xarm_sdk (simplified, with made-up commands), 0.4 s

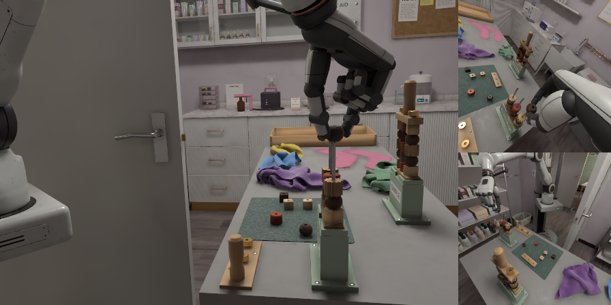R 499 -533 1086, 4 14 -99, 96 -29 0, 12, tips 21 43 176, 22 90 178, 9 64 89, -14 60 80, -31 60 72. Base. Camera -71 -904 1187, 65 74 -20, 74 -67 -5
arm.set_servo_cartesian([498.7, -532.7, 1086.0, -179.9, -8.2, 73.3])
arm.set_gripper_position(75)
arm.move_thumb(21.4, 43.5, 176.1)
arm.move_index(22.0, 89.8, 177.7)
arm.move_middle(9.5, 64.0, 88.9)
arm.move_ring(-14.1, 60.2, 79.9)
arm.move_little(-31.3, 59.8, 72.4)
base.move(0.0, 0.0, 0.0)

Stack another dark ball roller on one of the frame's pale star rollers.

arm.set_servo_cartesian([498.7, -532.2, 1028.9, -179.8, -8.2, 73.3])
arm.set_gripper_position(0)
arm.move_thumb(21.9, 56.4, 172.7)
arm.move_index(24.0, 76.8, 173.9)
arm.move_middle(9.4, 64.0, 88.8)
arm.move_ring(-14.3, 60.5, 79.9)
arm.move_little(-30.8, 59.7, 72.3)
base.move(-0.1, 0.0, 0.0)
